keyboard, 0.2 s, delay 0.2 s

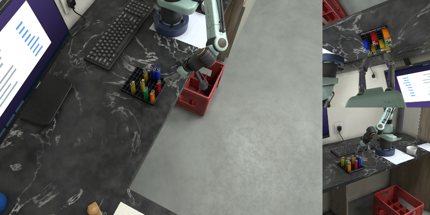R 37 815 570, -50 82 27, -48 0 -88, 41. Camera 991, 0 88 47, 100 0 0

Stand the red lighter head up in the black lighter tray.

-
